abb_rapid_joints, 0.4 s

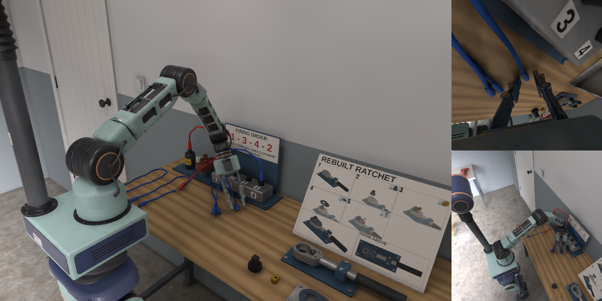R joints -6 60 2 83 -36 59 -17, 546 -63 33, -17 -50 -85, 77 -60 20, 34. Torso joints 451. Base. Camera -338 -742 737, 70 59 -40, 65 -76 1
MoveAbsJ [-6.1,59.8,2.4,82.7,-36.0,58.7,-16.6], vmax, fine, tool0;
g_MoveTo 34.2;
Set_torso [451.4];
Set_base [0.0,0.0,0.0];

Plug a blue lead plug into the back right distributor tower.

MoveAbsJ [-6.1,59.9,2.4,82.6,-36.0,58.7,-16.5], vmax, fine, tool0;
g_MoveTo 1.0;
Set_base [-0.2,-0.1,0.0];
